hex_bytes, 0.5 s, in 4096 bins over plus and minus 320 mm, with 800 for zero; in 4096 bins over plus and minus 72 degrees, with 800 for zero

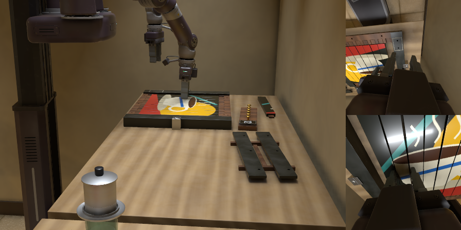R 49 407 1799, -5 100 1, -10 0 -99, 41. L -78 280 1957, 1 100 0, 37 0 93, 41. Base. Camera 456, 0 26 96, 100 0 0

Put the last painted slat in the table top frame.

87792970B7ED8496F389674280D8168057FF8BD896800800800
